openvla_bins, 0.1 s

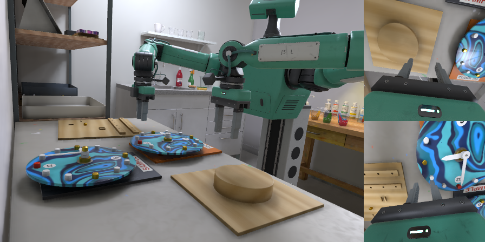R -156 -17 977, -7 98 20, 56 20 -81, 30. L 125 29 709, -8 98 20, -50 -21 84, 60. Base. Camera 292, 8 -98 -19

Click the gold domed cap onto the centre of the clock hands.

112 124 138 128 128 128 70 128 128 128 128 128 128 140 128 128 128
